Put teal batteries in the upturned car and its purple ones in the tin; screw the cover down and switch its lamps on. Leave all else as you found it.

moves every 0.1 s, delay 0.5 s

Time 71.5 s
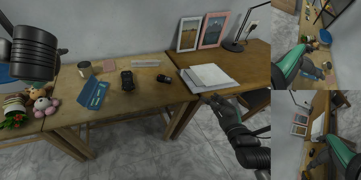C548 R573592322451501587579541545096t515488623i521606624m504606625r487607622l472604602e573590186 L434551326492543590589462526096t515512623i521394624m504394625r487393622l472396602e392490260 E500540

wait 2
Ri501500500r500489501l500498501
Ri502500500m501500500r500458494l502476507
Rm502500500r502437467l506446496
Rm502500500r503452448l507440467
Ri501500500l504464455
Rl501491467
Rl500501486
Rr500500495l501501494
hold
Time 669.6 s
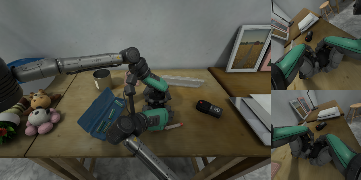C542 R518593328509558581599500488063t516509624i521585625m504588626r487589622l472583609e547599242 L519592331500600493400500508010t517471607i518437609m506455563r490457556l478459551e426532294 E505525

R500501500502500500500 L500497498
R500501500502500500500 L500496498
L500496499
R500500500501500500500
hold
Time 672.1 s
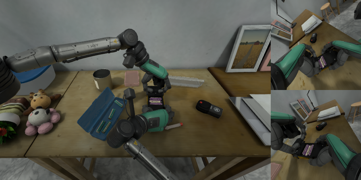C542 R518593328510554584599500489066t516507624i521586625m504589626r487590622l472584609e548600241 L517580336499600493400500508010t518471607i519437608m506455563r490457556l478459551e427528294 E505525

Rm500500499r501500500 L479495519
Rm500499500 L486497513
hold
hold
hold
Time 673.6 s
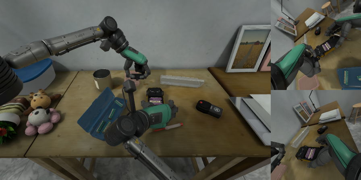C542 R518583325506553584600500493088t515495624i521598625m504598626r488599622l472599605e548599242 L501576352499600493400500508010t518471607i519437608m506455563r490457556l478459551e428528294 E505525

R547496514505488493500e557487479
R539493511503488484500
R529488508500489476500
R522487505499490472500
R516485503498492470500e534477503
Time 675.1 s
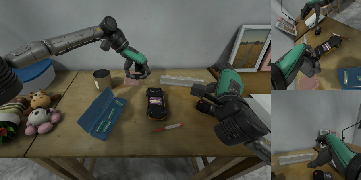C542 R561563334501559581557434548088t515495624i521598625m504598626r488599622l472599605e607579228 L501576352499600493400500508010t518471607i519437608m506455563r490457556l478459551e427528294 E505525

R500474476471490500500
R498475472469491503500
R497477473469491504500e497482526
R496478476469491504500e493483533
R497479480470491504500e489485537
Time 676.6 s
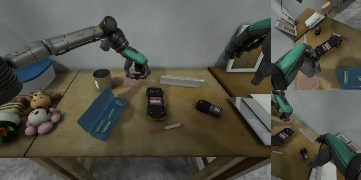C542 R565538314500600508498492600088t515495624i521598625m504598626r488599622l472599605e617545244 L501576352499600493400500508010t518471607i519437608m506455563r490457556l478459551e427528294 E505525

L490505451505499499500
L490507451504499500500e460494478
L491507452504500500500
L491510454504500500500
L492515457503500500500
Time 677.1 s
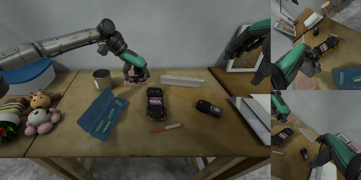C542 R565539314500600508498492600088t515495624i521598625m504598626r488599622l472599605e617545244 L499577346499600496400499508010t519471607i518437608m506455563r490457556l478459551e419528292 E505525

L494520468502500500500
L496524479
L497526488
L498527491
L498528492
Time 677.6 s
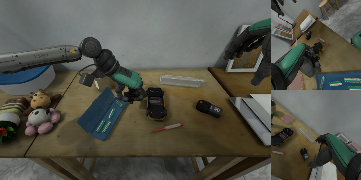C542 R565539315500600508498492600088t515495624i521598625m504598626r488599622l472599605e617545244 L494581322500600505400500507010t519471607i518437608m506455563r490457556l478459551e398526281 E505525

L498526493
L499517496
hold
L500500500
hold
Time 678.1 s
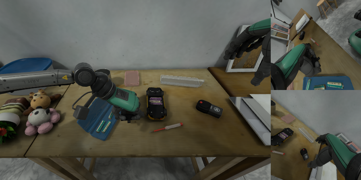C542 R565539314500600508498492600088t515495624i521598625m504598626r488599622l472599605e617545244 L492592311500600507400500507010t519471607i518437608m506455563r490457556l478459551e393530277 E505525

Lt499487493i503513494
hold
hold
L499500500
hold
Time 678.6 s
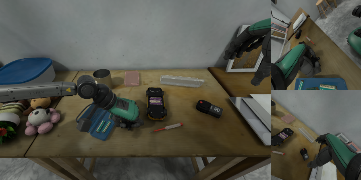C542 R565539314500600508498492600088t515495624i521598625m504598626r488599622l472599605e617545244 L491600309500600506400500507010t519471607i518437608m506455563r490457556l478459551e393532276 E505525

hold
hold
Lt501489494i501514492
hold
L500500500
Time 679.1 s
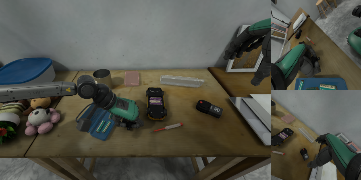C542 R565539315500600508498492600088t515495624i521598625m504598626r488599622l472599605e617545244 L491600309500600506400500507009t517470607i519437609m506455563r490457556l478459551e393532276 E505525

L500502500
L500504500
L500504500
L500504500
L500503500501500500500
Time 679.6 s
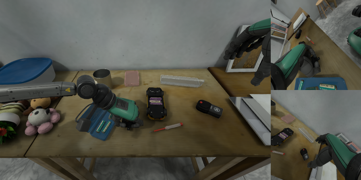C542 R565539315500600508498492600088t515495624i521598625m504598626r488599622l472599605e617545244 L491600309500600506400500507009t518470607i518436609m506455563r490457556l478459551e393532276 E505525

L500504500
L500503499
L500503499
hold
L500500500
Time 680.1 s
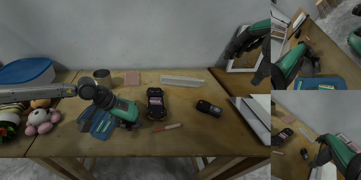C542 R565539314500600508498492600088t515495624i521598625m504598626r488599622l472599605e617545244 L491601310500600506400500507009t518470607i518437609m506455563r490457556l478459551e393533277 E505525

Le501496501
hold
hold
hold
Lt500492496i502510495
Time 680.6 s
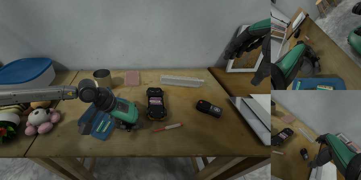C542 R565539315500600508498492600088t515495624i521598625m504598626r488599622l472599605e617545244 L491603309500600507400500507009t518470607i518437609m506455563r490457556l478459551e393534277 E505525

Lt500498499i500502499
L500499500t500501500i500499500
Lt500502500i500498500
Lt500503500i500497500
Lt499503500i499496499m500501504r500502503l500500502
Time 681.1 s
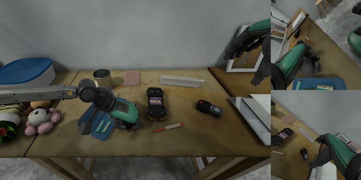C542 R565539314500600508498492600088t515495624i521598625m504598626r488599622l472599605e617545244 L491603309501600507400500507009t518470607i518437609m506455563r490457556l478459551e393533277 E505525

Lm500501506r500501503l500501503
Lm500500506r500502506l501502506
Lm500500506r500501504
Lm500500505r500500502l500500503
Li500501500m500501504r500500502l500500502
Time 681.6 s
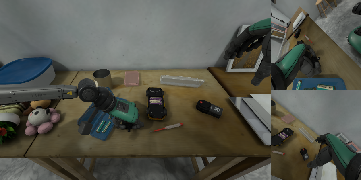C542 R565539314500600508498492600088t515495624i521598625m504598626r488599622l472599605e617545244 L491603309500600507400500507013t518473607i518434609m506455563r490457556l478459551e393532277 E505525

Lr500500502
Lt500499500r500500502
Lr500500502l501500501
hold
Lr500501501
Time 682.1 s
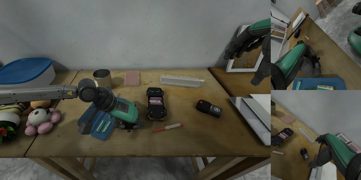C542 R565539314500600508498492600088t515495624i521598625m504598626r488599622l472599605e617545244 L491603309500600507400500507015t517474607i517432608m506456573r490459562l478460557e393532277 E505525

Lr500501501
hold
L500495500
L500490500
L502483500499497500500
L504480500498493500500
L509476501498486499500
L514474501497480499500
L525478491495486498500e516464509
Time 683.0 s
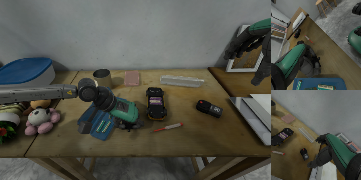C542 R565539314500600508498492600088t515495624i521598625m504598626r488599622l472599605e617545244 L491602309500600507400500507013t517473607i517433608m507457574r490460566l479461559e393532277 E505525

Re500499499 L527487483494495498500e530435510
L511493494498495500500e538412499
L490493513502489502500e536420487
L487491516503488501500e522449485
L495493508501492500500e512477492
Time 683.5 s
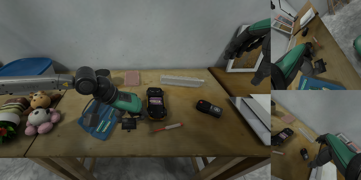C542 R565539314500600508498492600088t515495624i521598625m504598626r488599622l472599605e617545244 L496591310500600503401501486013t517473607i517433608m507457574r490460566l479461559e393527277 E505525

L502494501499495500500e510486496
L504494500499496500500e512485496
L505493499499495500500e515482494
L504494499499495500500e516481493
L502496500500496500500
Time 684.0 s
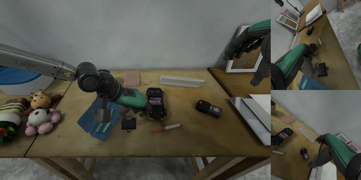C542 R565539315500600508498492600088t515495624i521598625m504598626r488599622l472599605e617546244 L497587310500600501404501473013t517473607i517433608m507457574r490460566l479461559e408495276 E505525

hold
hold
hold
hold
hold
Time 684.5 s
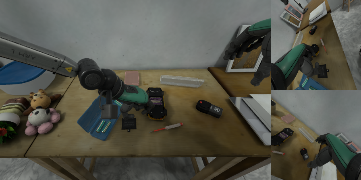C542 R565539315500600508498492600088t515495624i521598625m504598626r488599622l472599605e617545244 L499584310500600500406500465013t517473607i517433608m507457574r490460566l479461559e414487273 E505525

Lt500502502i500498503m500500502
Lt501509510i500488512m499498516
Lt501521517i502475517m498483537
Lt500530514i503468511m499450546
Lt497528505i506477502m501443531
Lm502461510
Li503498499m501481500
Lt499503499
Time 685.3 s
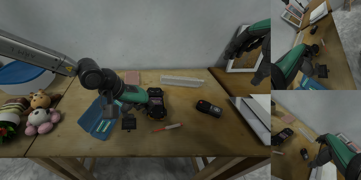C542 R565539315500600508498492600088t515495624i521598625m504598626r488599622l472599605e617545244 L499584310500600500407500464019t517477611i517428614m506457579r490460566l479461559e416485272 E505525

hold
hold
hold
hold
hold
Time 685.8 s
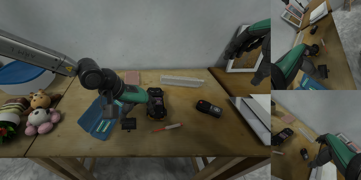C542 R565539315500600508498492600088t515495624i521598625m504598626r488599622l472599605e617545244 L499584310500600500407500464096t515511623i523399626m506398625r490460566l479461559e416485272 E505525

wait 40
L502499500499500499500
L509497499499500497500
L518495497499499493500
L528492496499499488500e507502506
L536488496498498484500
L543484497498496481500
L547481498498493479500
L549477501498490477500e512512514
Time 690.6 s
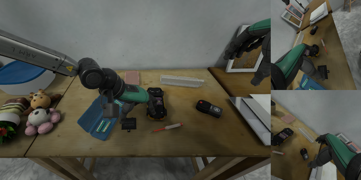C542 R565539315500600508498492600088t515495624i521598625m504598626r488599622l472599605e617545244 L501584310502600499407501464096t515512623i523398626m506394625r490460566l479461559e416486273 E505525

L548475506498487476500e511516516
L544476511497483477500e511519517
L538479515496479479500e513520517
L529485518495474483500e514522517
L520492519493471488500e514522516
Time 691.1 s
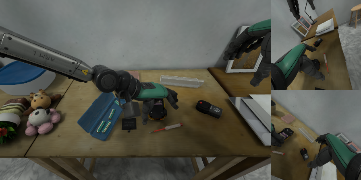C542 R565539315500600508498492600088t515495624i521598625m504598626r488599622l472599605e618546244 L520578308529596497413525458096t515512623i523398626m506394625r490460566l479461559e420489277 E505525

L510502517491470494500e515523515
L502512514488470500500e515524514
L495520508486471506500e516525513
L490524503485472511500e517525512
L486523499486473515500e523520509
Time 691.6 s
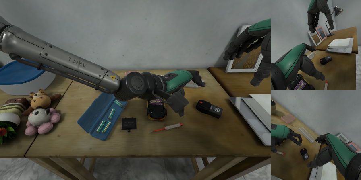C542 R565539315500600508498492600088t515495624i521598625m504598626r488599622l472599605e617545244 L542566314560579506444548432096t515512623i523398626m506394625r490460566l479461559e427497285 E505525

L485520495486475518500e525516507
L487512493486478519500e527510504
L488507489486481519500e526510503
L490503487488485517500e525507501
L491501485489488515500e521505500
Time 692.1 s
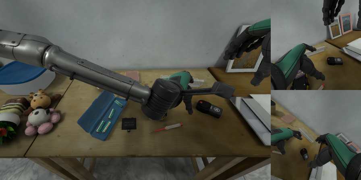C542 R565539315500600508498492600088t515495624i521598625m504598626r488599622l472599605e617545244 L543572321551584520485531406096t515512623i523398626m506394625r490460566l479461559e435509291 E505525

L493499485490492513500e518503499
L494499486491494511500e513505500
L496499490494496507500
L498500494497498504500
hold
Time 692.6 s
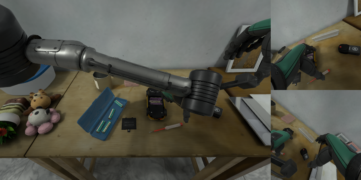C542 R565539315500600508498492600088t515495624i521598625m504598626r488599622l472599605e617545244 L535579317517598511515509401096t515512623i523398625m506394625r490460566l479461559e447515293 E505525

hold
hold
hold
hold
hold
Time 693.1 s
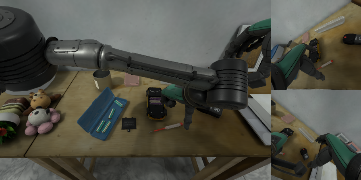C542 R565539314500600508498492600088t515495624i521598625m504598626r488599622l472599605e617545244 L532578311500600500524500403096t515512623i523398625m506394625r490460566l479461559e453516293 E505525

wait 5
L503503500499500501500t500489502i501504500m500506500
L505506500499500503500t500483502i501509500m500512500
L507509500499500504500t500484501i500508499m500512500
L507509501499500504500t500489500i500505498m500512500e512511500
L507509501499500504500t500489500i500507499m500512500e512514500
L506509501499500504500t500487500i500512500m500512500e511515500
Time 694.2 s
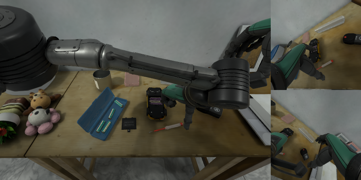C542 R565539315500600508498492600088t515495624i521598625m504598626r488599622l472599605e617545244 L532578311500600500524500403096t515512623i523398625m506394625r490460566l479461559e453516293 E505525

L506508501499501504500t500488500i500513500m500512500e512512499
L506509500499500504500t500490500i500512500m500512500e513511498
L507508500499500504500t500491500i500512500m500512500e512513498
L507509500500500504500t500491500i500512500m500511500e513513497
L506510500499500504500t501498499i500502500m500502500e513513497
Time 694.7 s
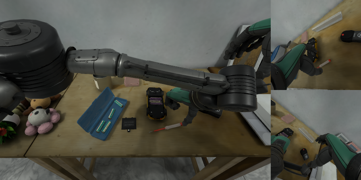C542 R565539315500600508498492600088t515495624i521598625m504598626r488599622l472599605e617546244 L535583311493600498524500403060t515489625i524412625m506414625r490460566l479461559e459520293 E505525

L506508501499500504500t501489497i500505499m500505498r500500498l500500499e514511496
L506509501499500504500t500499500i500501500m500501500r500499500l500501500e511512497
L506508500500500504500t500493498i499505499m500505499r500500499l500500499e512511496
L504506500t501487496i499508498m500507498r500500497l500500498
Lt500501500i500499500m500499500r500500501l500500501
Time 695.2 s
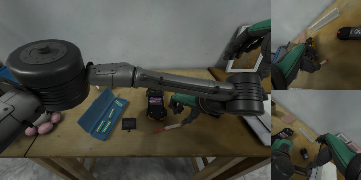C542 R565539315500600508498492600088t515495624i521598625m504598626r488599622l472599605e617546244 L538588311486599496524500403025t515473625i524432625m506433625r490460566l479461559e465527292 E505525

Lt500499500i500501500m500501500r500499500l501500500
Lt499510503i501497502m500497502r500500502l500500502
Ll500500501
hold
L500499500
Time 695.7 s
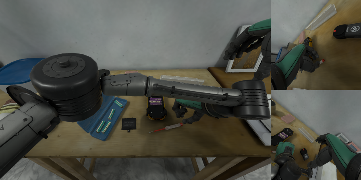C542 R565539315500600508498492600088t515495624i521598625m504598626r488599622l472599605e617546244 L540591311480598495524500403007t516461621i523439624m506439623r490460564l479461558e471532290 E505525

hold
hold
hold
hold
hold
hold
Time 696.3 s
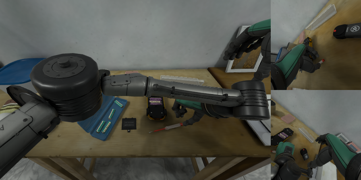C542 R565539315500600508498492600088t515495624i521598625m504598626r488599622l472599605e617546244 L540591312480598495524500403020t515471624i524435626m506436625r490460566l479461560e471532290 E505525

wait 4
L498508500e498511501
L497516500e497519501
L497519500499500500500e497519500
L498514500
L499511500
L500509499e500509499
L500505500e500508499
hold
Li500499500
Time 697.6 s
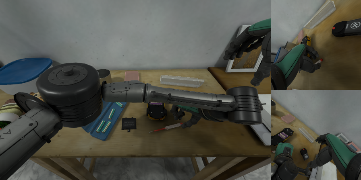C542 R565539315500600508498492600088t515495624i521598625m504598626r488599622l472599605e617545244 L540596311480598495524500403020t515471624i524435626m506436625r490460566l479461560e470537290 E505525

L500503499
hold
Lt500495500i500504500m500505500
hold
L500502499t500495500i500505500m500505500
